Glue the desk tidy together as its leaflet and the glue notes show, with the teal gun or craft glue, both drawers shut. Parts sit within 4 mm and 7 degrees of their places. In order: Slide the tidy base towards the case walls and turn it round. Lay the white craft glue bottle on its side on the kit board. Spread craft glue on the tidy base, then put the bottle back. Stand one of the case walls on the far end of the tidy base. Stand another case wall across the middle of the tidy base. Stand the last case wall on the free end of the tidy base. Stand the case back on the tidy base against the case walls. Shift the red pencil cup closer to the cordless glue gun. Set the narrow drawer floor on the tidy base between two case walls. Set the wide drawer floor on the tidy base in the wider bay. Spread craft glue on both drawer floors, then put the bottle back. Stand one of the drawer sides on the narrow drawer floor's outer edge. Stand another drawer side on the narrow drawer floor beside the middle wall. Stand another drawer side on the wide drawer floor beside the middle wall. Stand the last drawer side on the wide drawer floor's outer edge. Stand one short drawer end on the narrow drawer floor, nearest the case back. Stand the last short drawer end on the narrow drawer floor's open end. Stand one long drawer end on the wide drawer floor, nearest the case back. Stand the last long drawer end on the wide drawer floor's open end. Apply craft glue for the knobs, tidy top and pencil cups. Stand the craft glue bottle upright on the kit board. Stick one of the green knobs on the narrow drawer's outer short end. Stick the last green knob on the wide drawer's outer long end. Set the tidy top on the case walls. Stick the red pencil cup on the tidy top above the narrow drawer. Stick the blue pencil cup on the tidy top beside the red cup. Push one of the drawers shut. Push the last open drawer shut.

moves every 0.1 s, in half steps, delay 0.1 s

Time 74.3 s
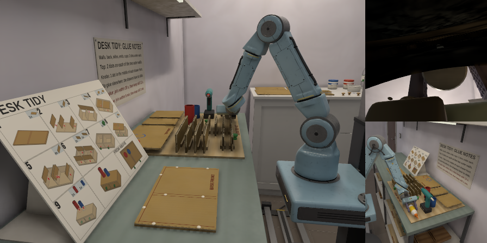C515 R560582573513554583401500515042e584482504

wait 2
R503500499
hold
R503500499
hold
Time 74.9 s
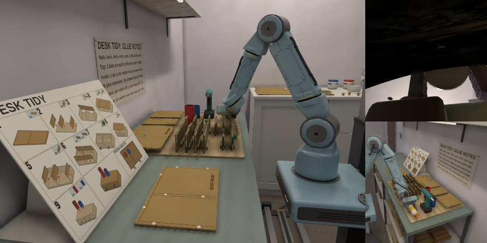C515 R560582573513554583401500515042e584482504

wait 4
R500502500
hold
hold
hold
R500480500
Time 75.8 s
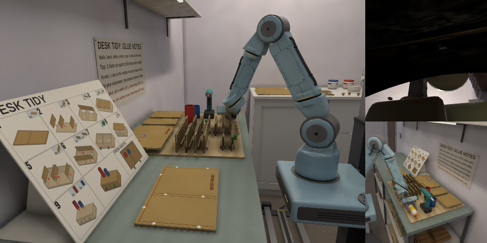C515 R560582573513554583401500515042e584482505

R500458500
R500448496
R497450489497500501500
R487460469490500502500
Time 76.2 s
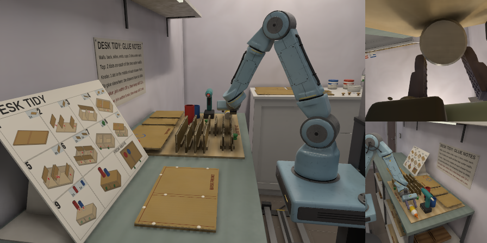C515 R560575572513554583401500515042e589479500

R476472447483500502500
R465480424476500503500
R460484407469502504473
R457490399466500505500
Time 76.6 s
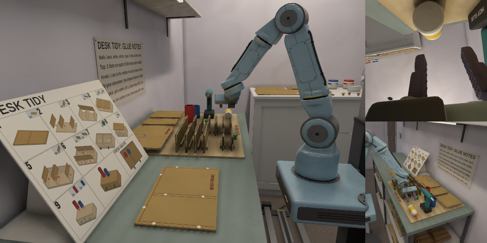C515 R555568561512563576401500515042e597475492

R456492398466500505500
R456494398466500505500
R454494398466500505500
R456496398466502505500
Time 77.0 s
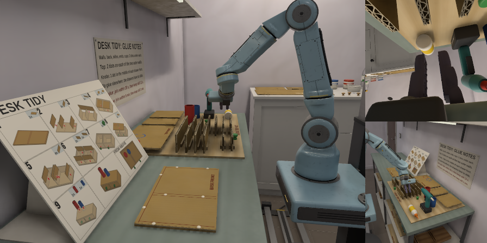C515 R544565536508583556401500515015e601472485

R455496396466502505500
R456496394464500504500
R456496397464500504500
R455496396466500505500
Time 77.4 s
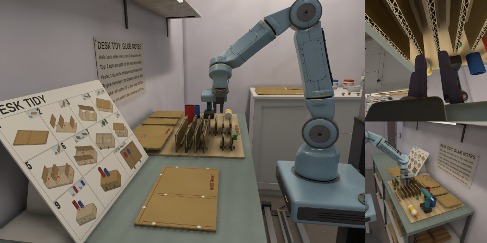C515 R535564516506593536401500515015e601472483

R455498396466502505500
R457498404469502504500
R462498413471500503500
R471500433477500502500
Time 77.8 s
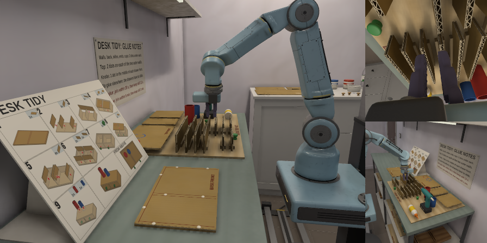C515 R525563494502599512401500516015e597473483

R481500454484502501500
R490500477
R496500494497500501500
hold
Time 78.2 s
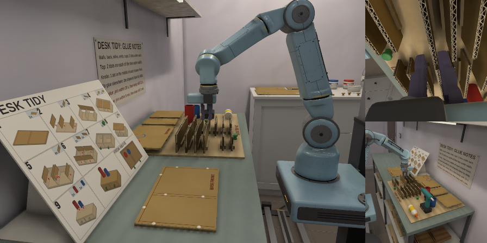C515 R521563483501600500401501516015e594474483

hold
R500518500
R499536502
R499544502
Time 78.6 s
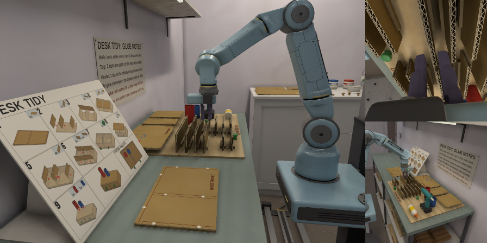C515 R521564483500600500401500516015e593474484

R500544500e479508514
R497538501e479508514
R492528503e481506511
hold
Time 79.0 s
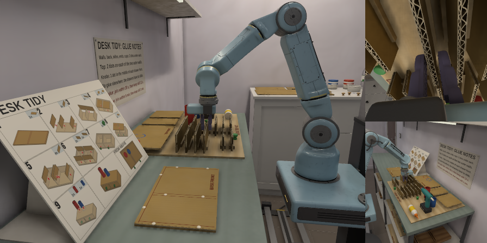C515 R520573483501600500401501516015e589476486

R498504499
hold
R500500500500500500485
hold
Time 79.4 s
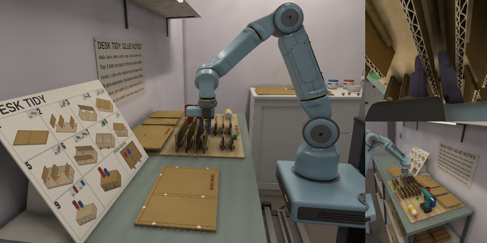C515 R520575483500600500401501516015e587477487

hold
hold
hold
hold
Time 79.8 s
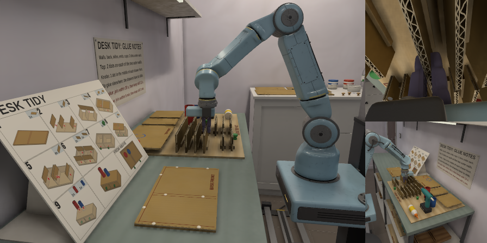C515 R520575483500600500401500516006e587477487

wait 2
R500480500
R500456500
R499440493499502502500
R498432483500506500500
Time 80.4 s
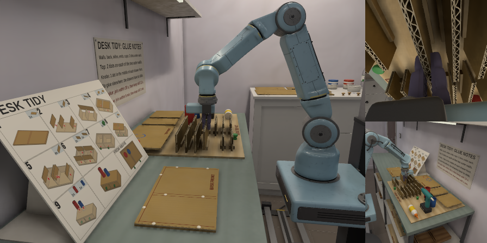C515 R520570483500600500401500516006e590476486

R495434457500516500500
R491444430500524500500
R488462410500532500500
R487476403500536500500
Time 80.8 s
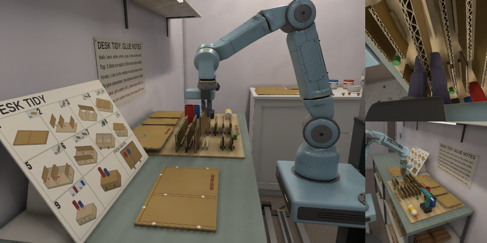C515 R518556474500600500404500527006e594474481

R487488399500536500500
R487494399498536499500
R486498396498538499500
R487502399500536500500
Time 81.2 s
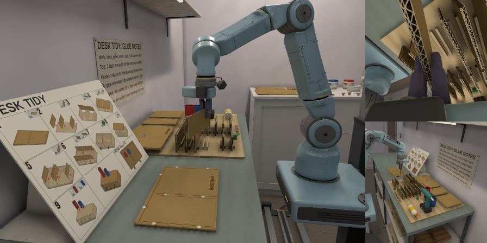C515 R515553452500600500415500552006e590475476

R488506397500536500500
R487508399500536500500
R488510397500538500500
R488512397500538500500
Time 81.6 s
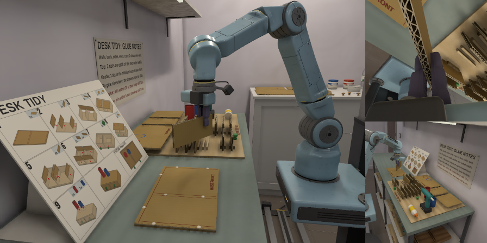C515 R512554430500600500432500574006e581479469

R487514399499538502500
R487516399499538502500
R488518397498536499500
R487518399498536499500
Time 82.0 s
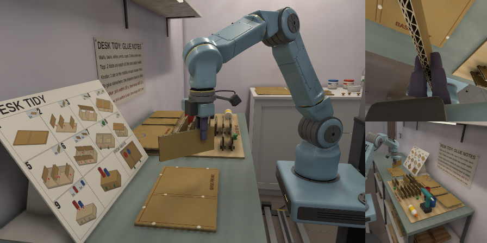C515 R509557407500600501456500590006e572485457

R486520396500538500500
R488522397500538500500
R488524397499536502500
R486526401499536502500
